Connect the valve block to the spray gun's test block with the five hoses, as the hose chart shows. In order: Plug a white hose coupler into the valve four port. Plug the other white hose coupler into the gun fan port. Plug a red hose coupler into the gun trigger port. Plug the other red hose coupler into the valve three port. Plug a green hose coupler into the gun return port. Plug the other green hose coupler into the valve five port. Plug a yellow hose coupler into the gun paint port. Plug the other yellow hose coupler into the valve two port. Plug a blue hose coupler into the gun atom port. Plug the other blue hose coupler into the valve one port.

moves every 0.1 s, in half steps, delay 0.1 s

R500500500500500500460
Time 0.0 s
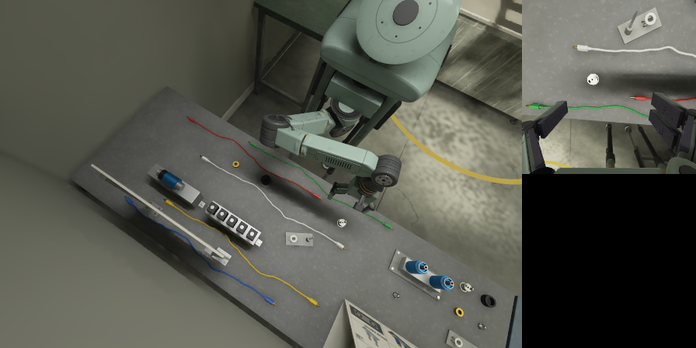C569 R592707302493599488412500548120e522671355

R500502498498498500460
R499502494496492502460
R499506486490484503460
R500510480486478505460
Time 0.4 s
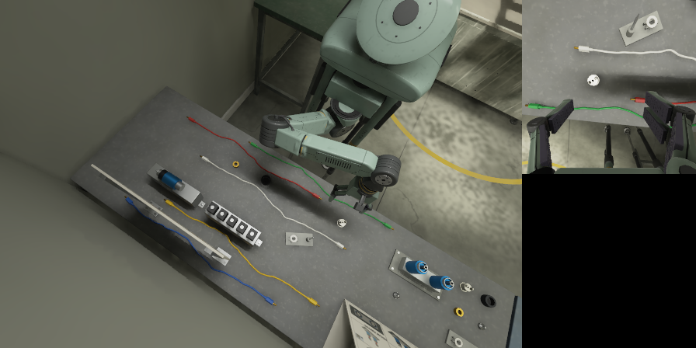C569 R592707301493599485410500544103e522671355

R500512476482474506460
R500514472482468506460
R499514470482466506460
R499516468485464507460
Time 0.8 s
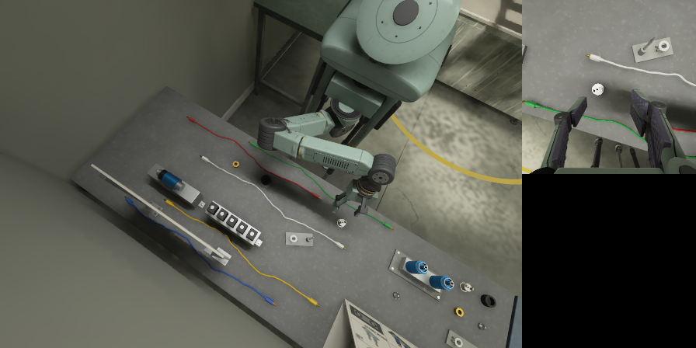C569 R592710296494596472403501524066e520675354

R499514468487464507466
R499514470489464507500
R499516470491464509500
R499516470493464513500
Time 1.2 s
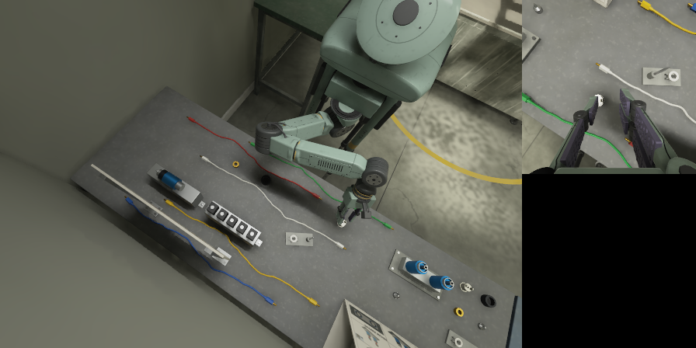C569 R592713289497593462400496498030e518682354

R499516470497464514500
R499516470499464514500e502524482
R499516470501464512500e502524482
R499516470505464510500
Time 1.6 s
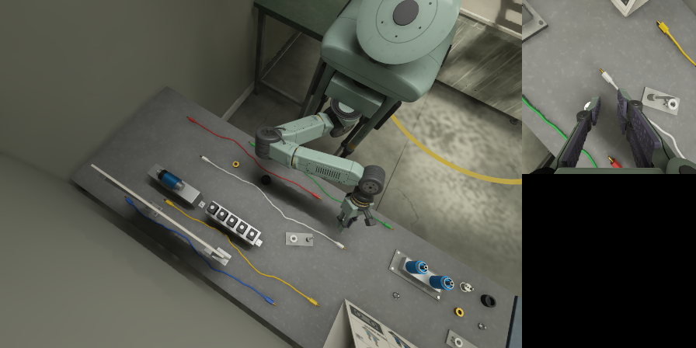C569 R592717283499592460405486472028e518686351

R499516470509464507500
R501516470512464505500
R502516472516466503500
R500516474520468500500
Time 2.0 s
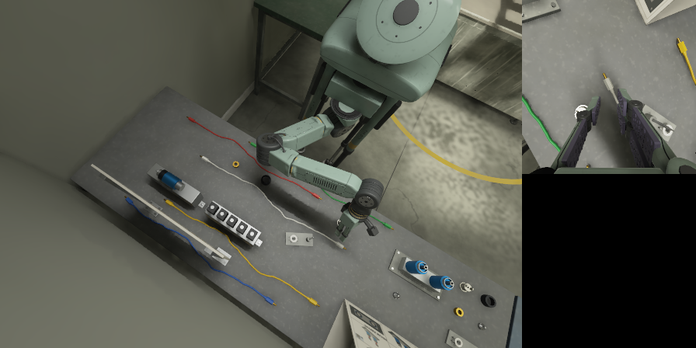C569 R592720276504595468416485447028e519690347

R500516478522468500500
R500516480522468502500
R500520482520470504500
R500524482516472505500e520486478
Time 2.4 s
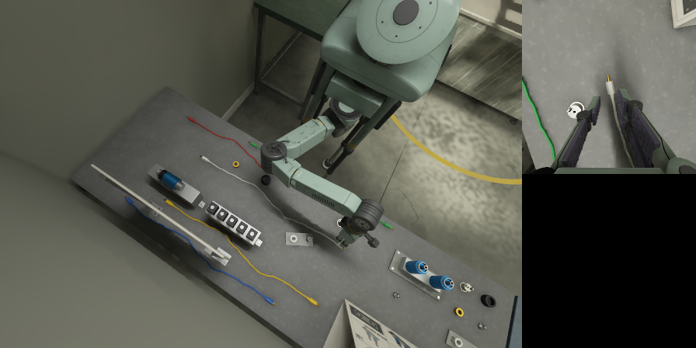C569 R592723271509598485432495427028e523692340

R499528486512476503500e513484489
R499526492506482501500
R500518496502488500500
R500508498
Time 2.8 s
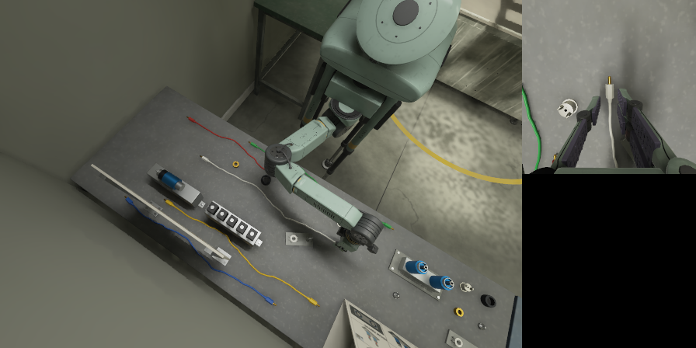C569 R592729269509599495444500417028e527691336

hold
hold
hold
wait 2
R498516500
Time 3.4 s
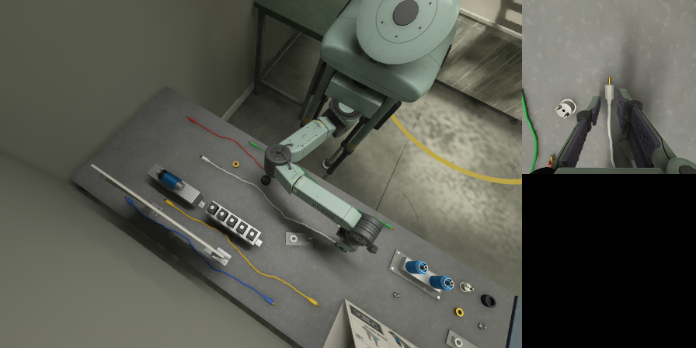C569 R592729269509599494445500416028e527692336

R498530500
R498536500
R500532500
R500520500
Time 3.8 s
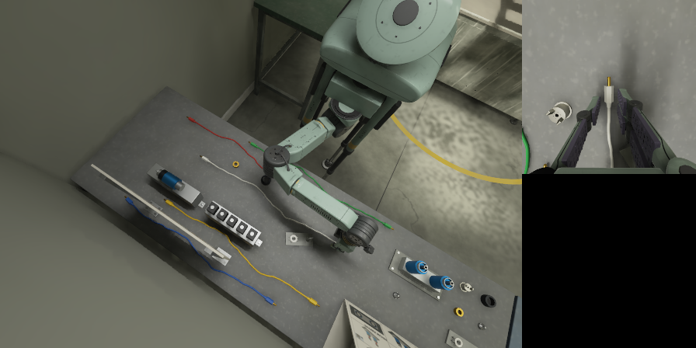C569 R591735269509599494445500416028e526694337

hold
hold
R500500500500500500472
hold
hold
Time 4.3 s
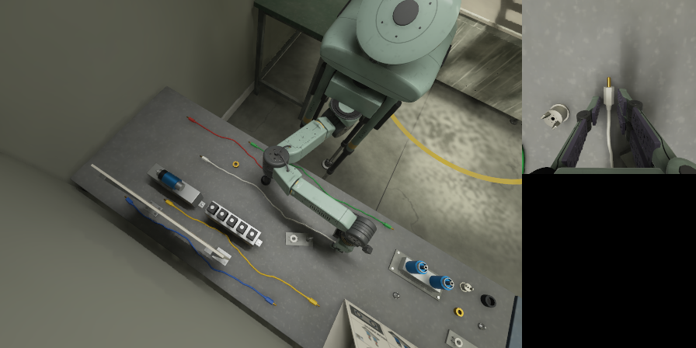C569 R591737269509599494445500416027e525695337

hold
hold
hold
hold
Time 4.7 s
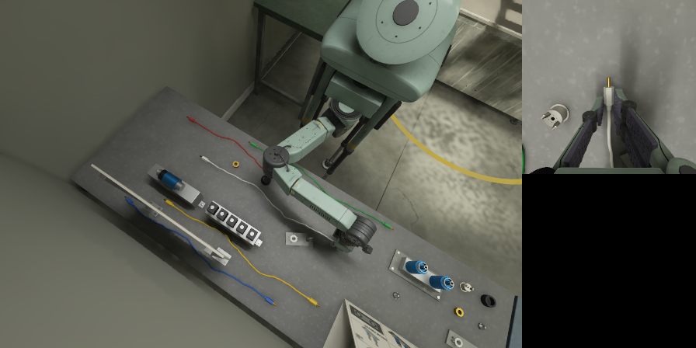C569 R591737269509599494445500416015e525695337

hold
hold
hold
R498484500
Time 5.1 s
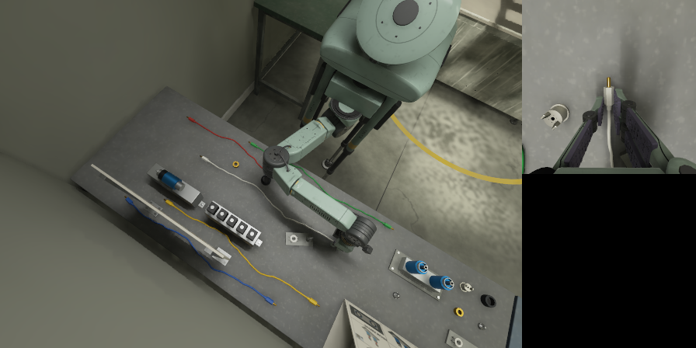C569 R591737269509599494445500416014e525695337

R492464505498502502500
R473448516496506502500
R450442528494510503500
R427440540492514503500
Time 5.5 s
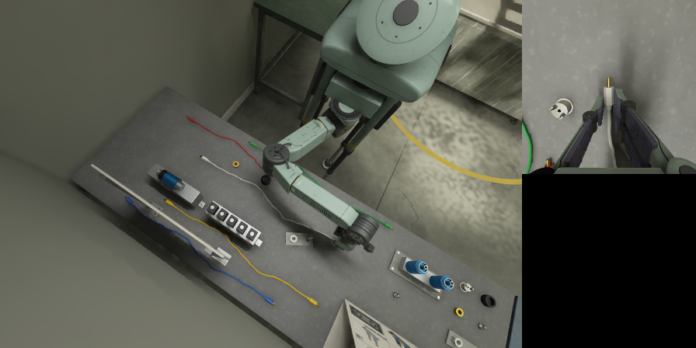C569 R589731270508599493444498417014e524692339

R418442547490518505500e457462586
R412442550490520505500e462446600
R414444550492518505500
R412442550491518507500
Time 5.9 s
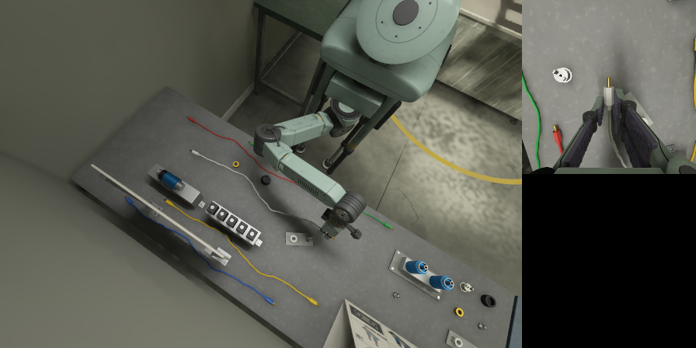C569 R573718279504599485434491425014e516684356

R414444550491518507500
R414444548493518507500
R414444548493518507500
R412444550493520509500
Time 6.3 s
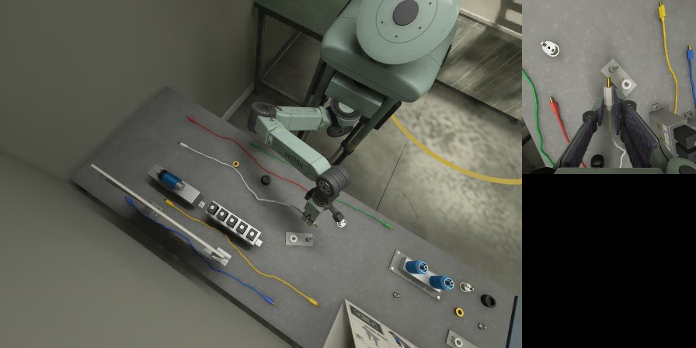C569 R555706290497597478426483435014e511679375

R412444552493520509500
R414444550493518509500
R410442550493518509500e508476574
R412444550493518509500e517466579
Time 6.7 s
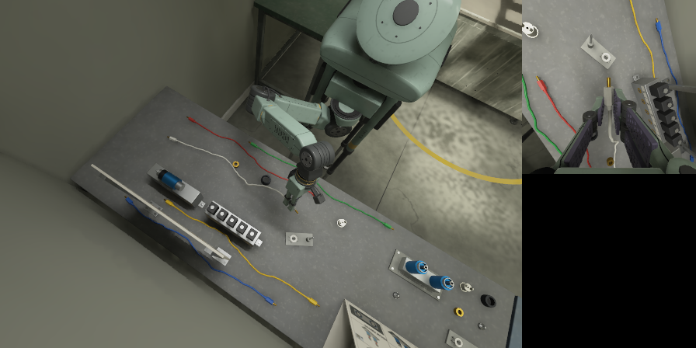C569 R536694301489596473419475447014e511677391

R416446549493518509500e518470571
R416442555493522509500e518478563
R425444561495526508500e517484555
R442448569495532506500
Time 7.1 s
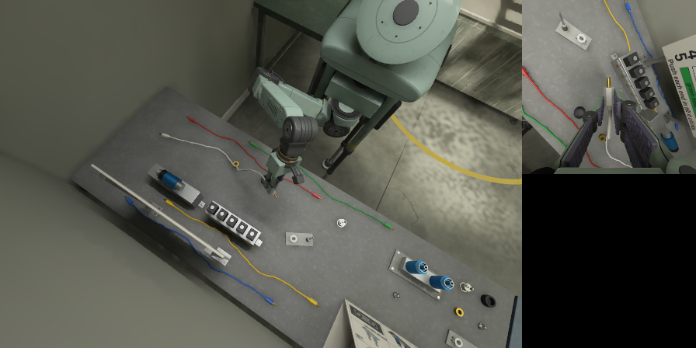C569 R518682312479593470414468461014e514671406

R466456573496536502500
R506474570500538496500
R544494564501538492500e515490533
R577512554501536488500e510496525
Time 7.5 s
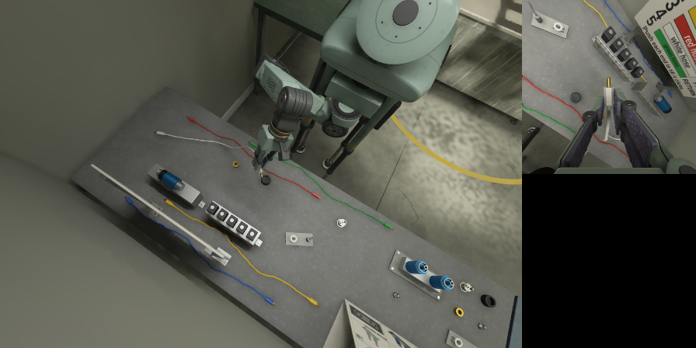C569 R511673327471592473407466484014e519667417

R594524546500534482500e504504518
R593538534498534480500e503504514
R580550525496534478500
R547566508494534478500
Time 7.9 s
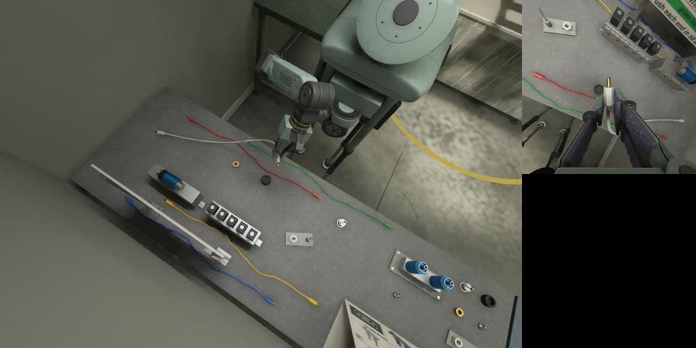C569 R529678336474594479403475509014e520667422

R513578493492532481500
R474586476492528483500
R445582465491522489500
R426578458491516493500
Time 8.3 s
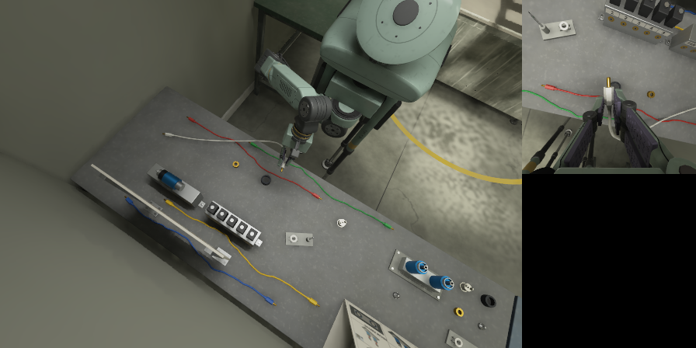C569 R532693336482596480406489532014e519672426

R420570457492512497500
R418566457494512497500
R414566455494512499500
R414566455492510499500
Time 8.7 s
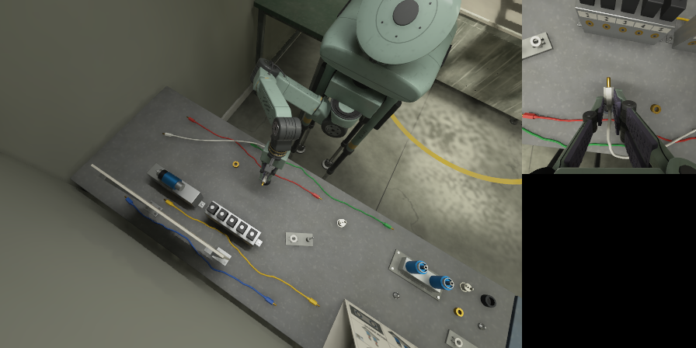C569 R516708327484596477410496542014e515682425

R416564455492510501500
R424562456494512501500
R434558460494512501500
R451548466496510500500
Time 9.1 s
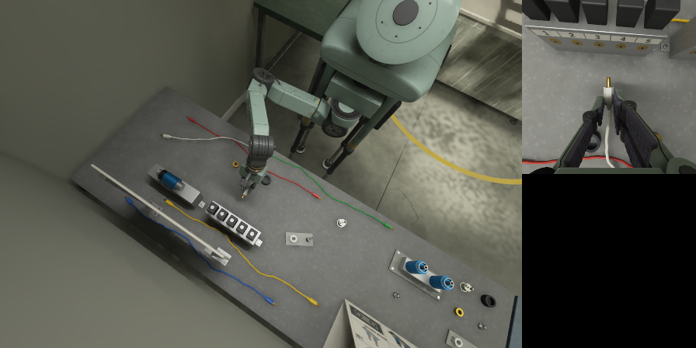C569 R499722318484595474413499550014e511690420

R472534474498508502500
R489516485
hold
hold
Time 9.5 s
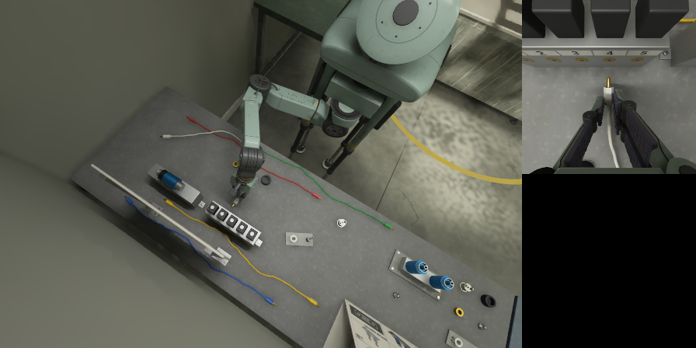C569 R492729313482595474417500555014e509693416

R500500500
hold
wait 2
R498498496504502496500
R493496491509502493500
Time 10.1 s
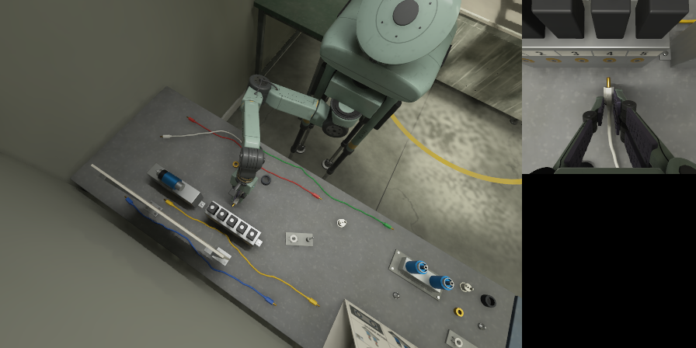C569 R492729313482595474416499555014e509693416

R491494485517502488500
R488492481521504486500
R488492481521504486500
R488492481517504490500
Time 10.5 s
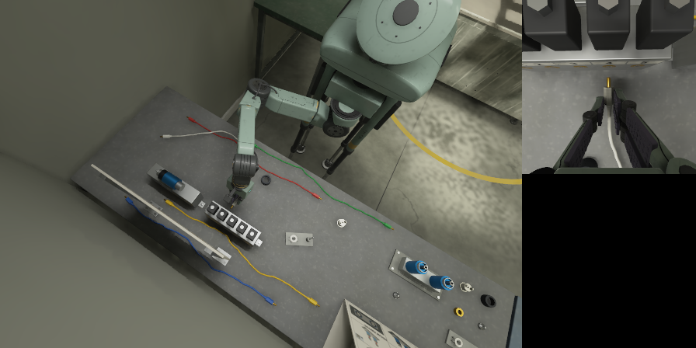C569 R490728310489598484418500557014e508690407

R488494481510502495500
R488498483
R491500489500500500500
hold
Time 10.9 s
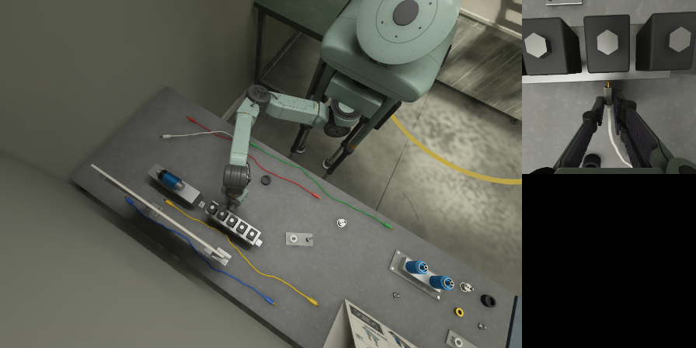C569 R487727306494600493419500558014e508687397

hold
hold
R495500490
R491500485
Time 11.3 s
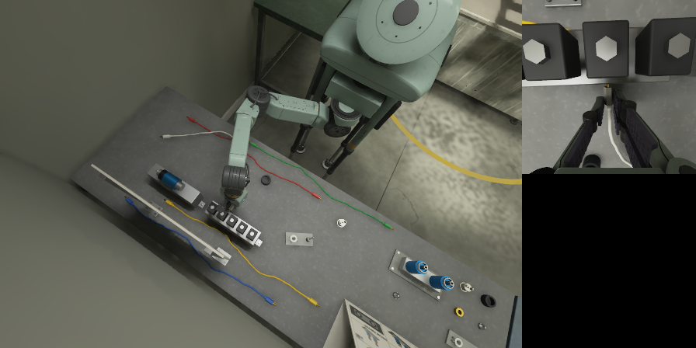C569 R487727306495600493419500558014e507687396

R488500481
R488500481
R486500481
R489500485
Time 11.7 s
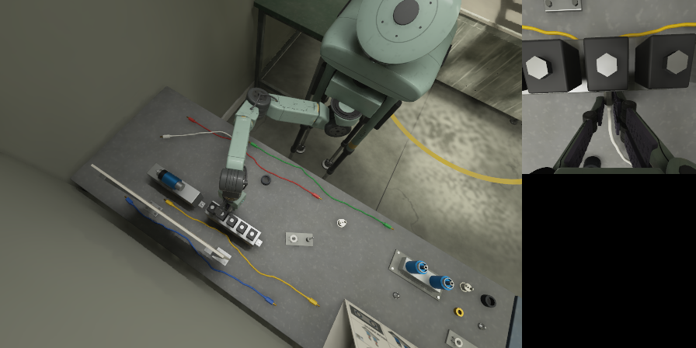C569 R486727304495600494418500558014e507687393

R495500492
R498500498
R500500500
R502498502
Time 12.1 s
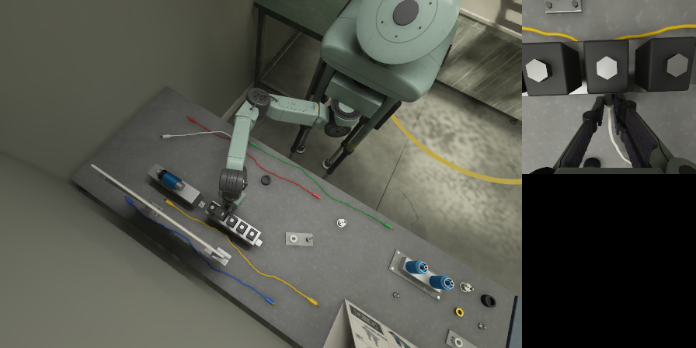C569 R485727304495600493418500558014e507687393

R502498502
hold
R502498502
hold
R500500500
hold
